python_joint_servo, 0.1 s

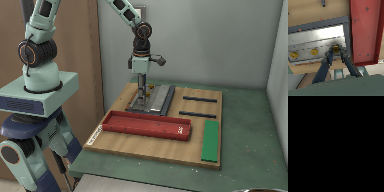R joints 11 20 29 123 -15 40 -159, 410 101 82, 0 0 -100, 13 -99 0, 23. Torso joints 414. Base. Camera 715 -981 644, -24 86 -44, 96 26 0
arm.servo_j([0.186, 0.352, 0.505, 2.141, -0.256, 0.702, -2.783])
arm.gripper.move(0.023)
torso.move(0.414)
base.move(0.000, 0.000, 0.000)

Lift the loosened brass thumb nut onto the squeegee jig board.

arm.servo_j([0.308, 0.366, 0.640, 2.137, -0.309, 0.728, -2.992])
arm.gripper.move(0.015)
